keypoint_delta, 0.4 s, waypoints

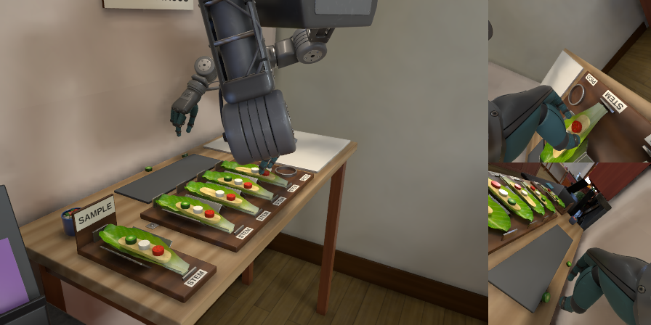R -196 380 1241, -16 98 9, -50 -1 -86, 20, tips 15 22 124, 15 72 125, 6 43 74, -10 40 66. L 73 418 1023, -29 94 17, -50 0 -87, 21, tips 15 -22 125, 15 -72 126, 7 -42 72, -10 -40 65. Base. Camera 479, 1 37 93, 100 -2 0

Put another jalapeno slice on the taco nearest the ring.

R500500500498500496502500504t499500500i500500500m500500500r500500500 L466468510t500500500i500499500m499499502r500500501 B500500500
